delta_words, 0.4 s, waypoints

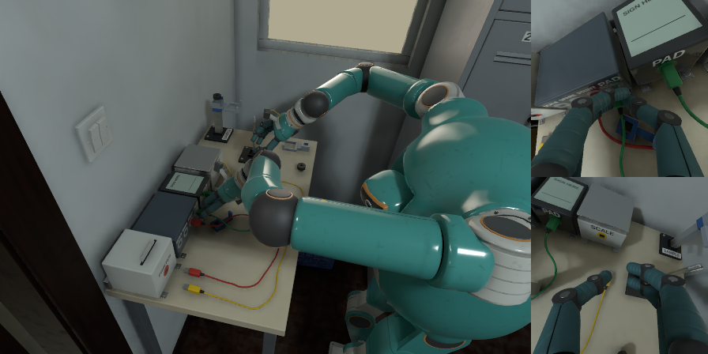R 1 616 871, -65 73 20, -3 -29 96, 20, tips 0 -19 145, 12 18 146, -12 18 147. L -137 693 660, -69 73 2, 43 39 81, 0, tips 0 11 144, 12 5 141, -12 -15 148. Base. Camera 745, 3 65 76, 100 -4 0

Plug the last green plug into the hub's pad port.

R right 1 tipaway 0 open 1t500499501i500500500m500501500 L up 1 tipaway 1 ccw 2 tipright 2 open 15t500506500i500481504m500495499 B500500500
